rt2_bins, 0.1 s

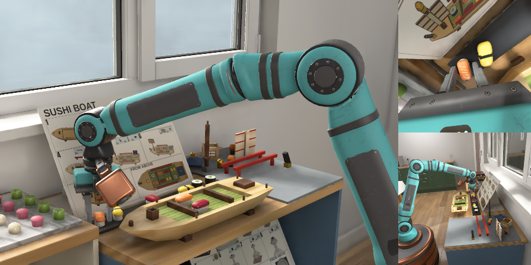R 737 379 27, 0 0 -100, -38 -93 0, 37. Camera -448 1062 596, 74 -62 -25, -64 -77 2

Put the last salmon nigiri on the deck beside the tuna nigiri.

0 128 128 128 128 128 128 170
